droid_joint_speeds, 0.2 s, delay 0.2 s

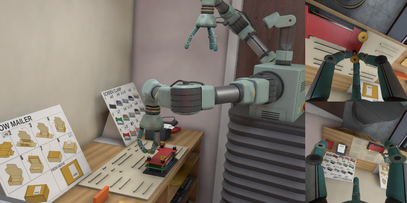R joints 132 9 -81 78 -108 144 113, 381 2 512, 0 0 -100, 0 100 0, 142, tips 0 -82 147, 71 41 147, -71 41 147. L joints 86 72 -93 115 -126 103 167, 407 387 109, 0 0 -100, -91 41 0, 19, tips 0 13 145, 17 -9 146, -17 -9 146. Torso joints 410. Base. Camera -282 1517 577, 51 -84 -20, -85 -53 6

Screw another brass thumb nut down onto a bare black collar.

[0.00, 0.00, 0.00, 0.00, 0.00, 0.00, 0.00, 0.00, 0.000, 0.000, 0.000, 0.000, 0.000, 0.000, 0.000, 0.000, 0.000, 0.00, 0.00, 0.00, 0.00, 0.00, 0.00, 0.00, 0.97, 0.000, 0.000, 0.000, -0.005, 0.003, -0.005, 0.000, 0.000, 0.000, 0.000, 0.000, 0.000, 0.00]
